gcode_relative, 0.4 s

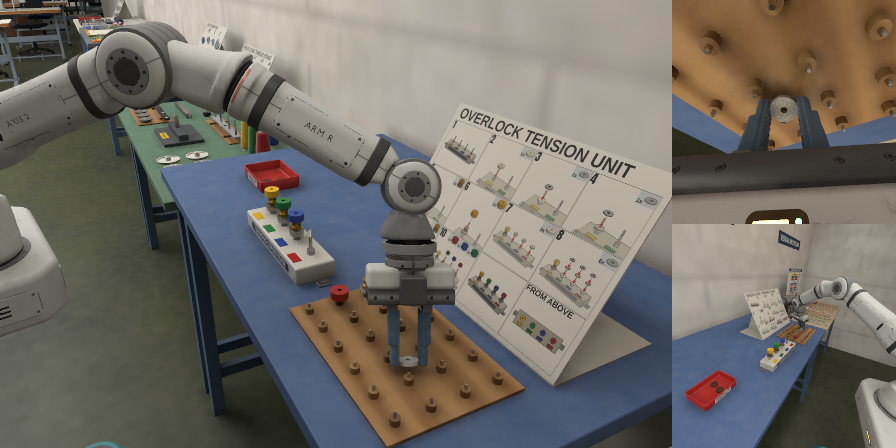R 488 -592 29, -22 -29 -93, 80 -60 -1, 26. Camera 79 -982 497, 54 72 -44, 80 -60 -1

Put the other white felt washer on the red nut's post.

G91 G1 X8.6 Y40.7 Z28.7 A0.9 B-3.3 C-6.7 S0.0
